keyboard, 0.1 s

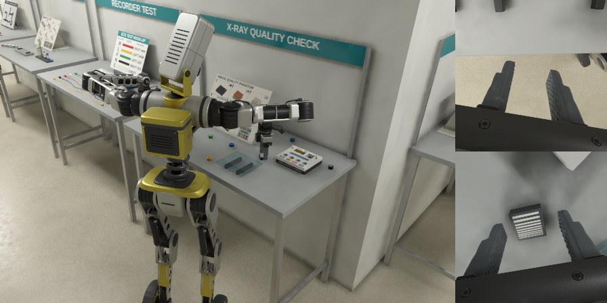R 184 957 1671, 0 100 -1, 17 -1 -99, 60. L -435 869 1923, 0 100 0, 51 0 -86, 38. Base. Camera 984, 0 49 87, 100 0 0

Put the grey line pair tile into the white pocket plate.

R> f2
